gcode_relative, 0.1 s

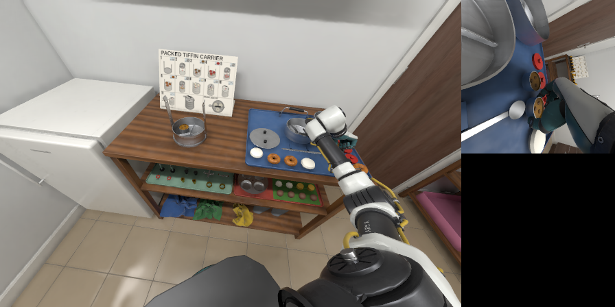R 341 -700 25, -45 -6 -89, 14 -99 0, 26, tips 15 18 124, 15 75 126, 7 43 68, -10 40 61, -21 39 55. Base. Head -25 40. Camera 135 -42 507, 60 -32 -73, -42 -91 6

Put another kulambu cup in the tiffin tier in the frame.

G91 G1 X0.2 Y-0.4 Z5.4 A0.0 B0.0 C0.0 S11.5
M100 (middle) 0.0 0.0 -0.9
M100 (ring) 0.1 0.4 -1.5
